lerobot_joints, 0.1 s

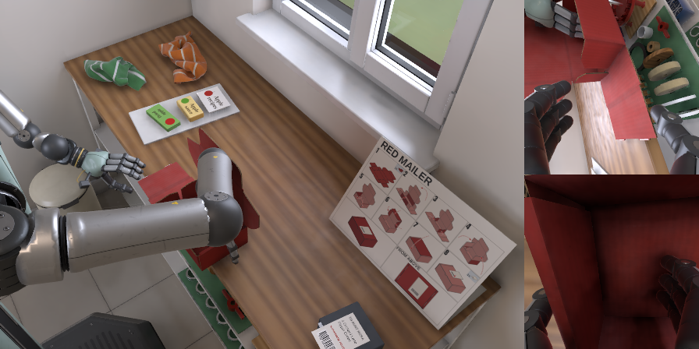R joints 77 19 -111 83 -68 -11 63, 503 -121 25, 0 -9 -100, -3 100 -9, 110, tips 0 -65 145, 23 62 147, 0 63 146, -23 62 147. L joints 17 73 -86 118 25 -1 43, 390 193 76, 64 -62 -46, -34 31 -89, 92, tips 0 56 146, 23 -54 147, 0 -54 147, -23 -54 147. Torso joints 835. Base. Camera 177 -777 1176, 37 53 -76, 82 -58 0
{"right_j1.pos": 77.0, "right_j2.pos": 18.9, "right_j3.pos": -111.0, "right_j4.pos": 82.8, "right_j5.pos": -68.3, "right_j6.pos": -11.3, "right_j7.pos": 63.2, "right_grip.pos": 87, "right_thumb_x.pos": 0.0, "right_thumb_y.pos": -64.9, "right_thumb_z.pos": 145.2, "right_index_x.pos": 23.0, "right_index_y.pos": 62.2, "right_index_z.pos": 146.7, "right_middle_x.pos": 0.0, "right_middle_y.pos": 62.6, "right_middle_z.pos": 146.3, "right_ring_x.pos": -23.0, "right_ring_y.pos": 61.5, "right_ring_z.pos": 146.5, "left_j1.pos": 16.8, "left_j2.pos": 73.3, "left_j3.pos": -86.0, "left_j4.pos": 117.8, "left_j5.pos": 24.8, "left_j6.pos": -0.9, "left_j7.pos": 43.0, "left_grip.pos": 73, "left_thumb_x.pos": 0.0, "left_thumb_y.pos": 55.6, "left_thumb_z.pos": 145.8, "left_index_x.pos": 23.0, "left_index_y.pos": -53.8, "left_index_z.pos": 147.2, "left_middle_x.pos": 0.0, "left_middle_y.pos": -53.7, "left_middle_z.pos": 147.4, "left_ring_x.pos": -23.0, "left_ring_y.pos": -53.9, "left_ring_z.pos": 147.4, "t1.pos": 834.6, "forward.pos": 0.0, "left.pos": 0.0, "turn_left.pos": 0.0}

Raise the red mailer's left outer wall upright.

{"right_j1.pos": 76.5, "right_j2.pos": 17.0, "right_j3.pos": -111.8, "right_j4.pos": 80.7, "right_j5.pos": -69.3, "right_j6.pos": -11.5, "right_j7.pos": 63.9, "right_grip.pos": 87, "right_thumb_x.pos": 0.0, "right_thumb_y.pos": -64.8, "right_thumb_z.pos": 145.3, "right_index_x.pos": 23.0, "right_index_y.pos": 63.6, "right_index_z.pos": 146.5, "right_middle_x.pos": 0.0, "right_middle_y.pos": 62.1, "right_middle_z.pos": 146.4, "right_ring_x.pos": -23.0, "right_ring_y.pos": 63.6, "right_ring_z.pos": 147.3, "left_j1.pos": 18.1, "left_j2.pos": 67.6, "left_j3.pos": -88.4, "left_j4.pos": 110.6, "left_j5.pos": 26.8, "left_j6.pos": 0.0, "left_j7.pos": 43.6, "left_grip.pos": 76, "left_thumb_x.pos": 0.0, "left_thumb_y.pos": 58.1, "left_thumb_z.pos": 144.9, "left_index_x.pos": 23.0, "left_index_y.pos": -55.8, "left_index_z.pos": 147.0, "left_middle_x.pos": 0.0, "left_middle_y.pos": -55.7, "left_middle_z.pos": 147.1, "left_ring_x.pos": -23.0, "left_ring_y.pos": -55.8, "left_ring_z.pos": 147.2, "t1.pos": 833.6, "forward.pos": 0.0, "left.pos": 0.1, "turn_left.pos": 0.0}
